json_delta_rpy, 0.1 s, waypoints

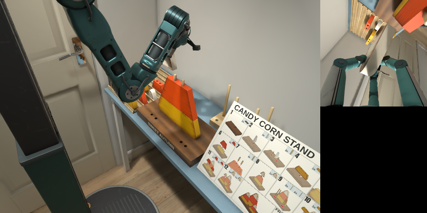R 421 146 346, -8 64 -77, -99 -13 0, 23, tips 0 -28 152, 14 8 150, -14 8 150. Base. Camera -55 -629 780, 39 67 -63, 86 -51 -2

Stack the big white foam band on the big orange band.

{"arm": {"position": {"x": -3.5, "y": -69.0, "z": 22.5}, "rotation": {"roll": -0.6, "pitch": 3.7, "yaw": 0.5}, "grip": 0.06, "thumb": {"thumb_x": 0.0, "thumb_y": 16.8, "thumb_z": -6.9}, "index": {"index_x": -4.1, "index_y": -10.1, "index_z": -4.3}, "middle": {"middle_x": 2.0, "middle_y": -10.0, "middle_z": -2.7}}, "base": {"forward": -0.2, "left": 0.0, "turn_left": 0.0}}
